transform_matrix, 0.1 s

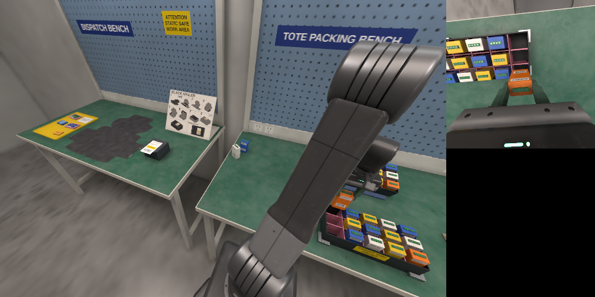R 451 -258 177, 0 0 -100, 2 100 0, 45. Base. Camera -89 31 727, 72 29 -63, 38 -93 0
matrix: -1.000 0.017 -0.004 0.451 0.017 1.000 -0.001 -0.258 0.004 -0.001 -1.000 0.177; gripper: 0.045
base: 0.000 0.000 0.000

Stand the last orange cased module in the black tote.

matrix: -1.000 0.018 -0.004 0.451 0.018 1.000 0.000 -0.257 0.004 0.000 -1.000 0.161; gripper: 0.034
